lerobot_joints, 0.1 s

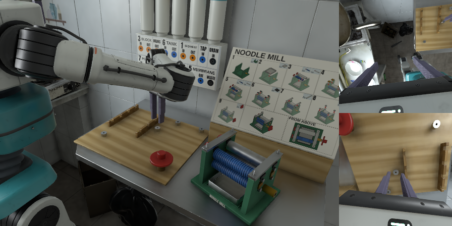R joints 66 39 -74 86 -108 89 -117, 507 -227 74, -1 -1 -100, 31 95 -1, 36. L joints 132 55 -95 116 -55 105 -115, 331 230 406, 0 0 -100, 0 -100 0, 128. Torso joints 401. Base. Camera -250 -695 578, 77 42 -47, 49 -87 2
{"right_j1.pos": 65.7, "right_j2.pos": 39.4, "right_j3.pos": -74.4, "right_j4.pos": 86.3, "right_j5.pos": -108.5, "right_j6.pos": 89.1, "right_j7.pos": -117.2, "right_grip.pos": 28, "left_j1.pos": 132.4, "left_j2.pos": 54.8, "left_j3.pos": -95.3, "left_j4.pos": 116.3, "left_j5.pos": -54.5, "left_j6.pos": 105.0, "left_j7.pos": -114.8, "left_grip.pos": 100, "t1.pos": 401.4, "forward.pos": 0.0, "left.pos": 0.0, "turn_left.pos": 0.0}

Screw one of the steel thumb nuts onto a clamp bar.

{"right_j1.pos": 64.4, "right_j2.pos": 38.9, "right_j3.pos": -75.0, "right_j4.pos": 85.4, "right_j5.pos": -109.6, "right_j6.pos": 87.0, "right_j7.pos": -117.4, "right_grip.pos": 28, "left_j1.pos": 132.4, "left_j2.pos": 54.9, "left_j3.pos": -95.3, "left_j4.pos": 116.2, "left_j5.pos": -54.5, "left_j6.pos": 105.0, "left_j7.pos": -114.9, "left_grip.pos": 100, "t1.pos": 401.4, "forward.pos": 0.0, "left.pos": 0.0, "turn_left.pos": 0.0}
